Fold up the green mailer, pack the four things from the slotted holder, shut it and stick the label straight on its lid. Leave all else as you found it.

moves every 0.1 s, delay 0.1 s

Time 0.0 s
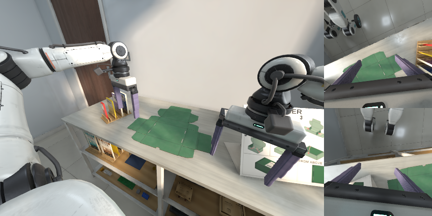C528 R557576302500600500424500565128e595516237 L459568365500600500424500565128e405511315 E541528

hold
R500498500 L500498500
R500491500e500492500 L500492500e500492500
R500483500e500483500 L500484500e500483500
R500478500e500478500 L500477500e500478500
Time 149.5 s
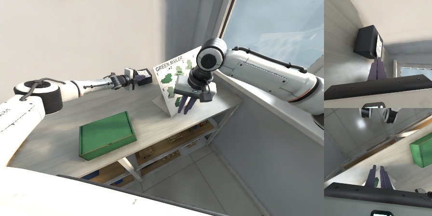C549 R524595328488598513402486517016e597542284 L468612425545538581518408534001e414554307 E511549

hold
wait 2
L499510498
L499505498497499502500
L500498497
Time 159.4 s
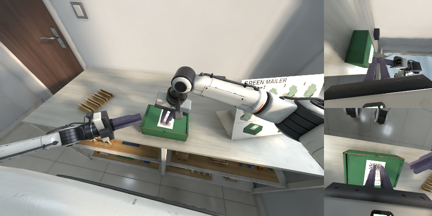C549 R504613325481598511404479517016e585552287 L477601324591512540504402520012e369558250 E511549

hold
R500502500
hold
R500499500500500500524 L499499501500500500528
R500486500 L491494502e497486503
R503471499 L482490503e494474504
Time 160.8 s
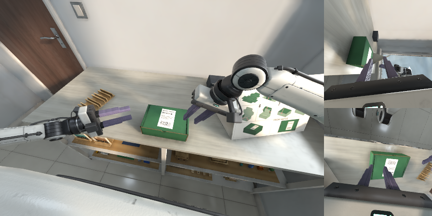C549 R534595317472594519406469517040e616547268 L466594326591512540504402520040e366539255 E511549

R503500500
hold
R501500500
hold
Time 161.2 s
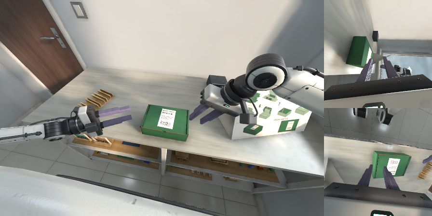C549 R537594316471594519407468517040e619547265 L466594326591512540504402520040e366539255 E511549

hold
hold
hold
hold
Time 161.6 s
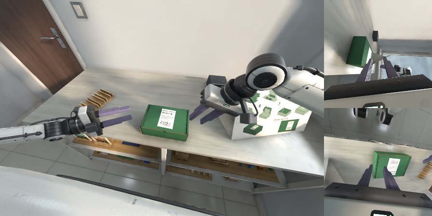C549 R538594316472594519407468517040e619547265 L466594326591512540504402520040e366539255 E511549

hold
hold
hold
hold
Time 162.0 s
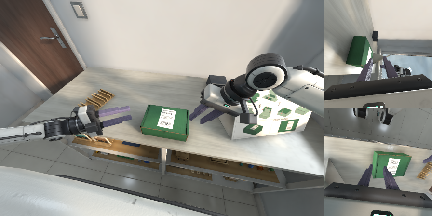C549 R538594316472594519407468517040e619547265 L466594326591512540504402520040e366539255 E511549

done
